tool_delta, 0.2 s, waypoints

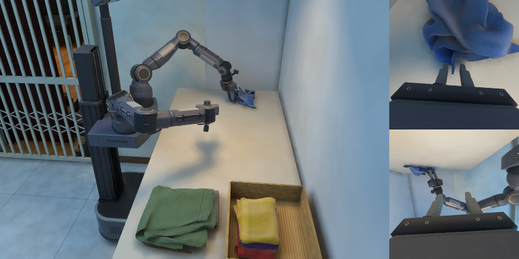R 52 785 1516, 0 31 95, -100 0 0, 50. L 227 932 1935, 24 96 17, 58 0 -81, 26. Base. Camera 973, -1 52 85, 100 1 0

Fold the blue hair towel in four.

R500500500 L501500513500500500500 B500500500
